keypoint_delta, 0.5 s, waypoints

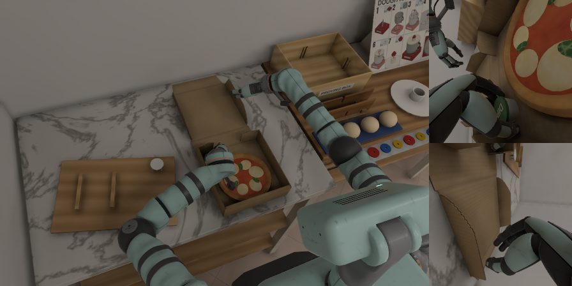R 175 924 847, -26 74 62, -92 -1 -38, 21, tips 12 22 105, 18 56 105, 4 57 105. L 76 990 600, -39 90 21, -47 0 -88, 47, tips 13 -9 105, 18 -69 106, 3 -70 105. Base. Camera 1009, 7 83 56, 100 -9 0

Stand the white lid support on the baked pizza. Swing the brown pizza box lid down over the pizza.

R500500500t500500500i500501501m500500500 L493426492506503488506503499t500500500i500501500m500500500
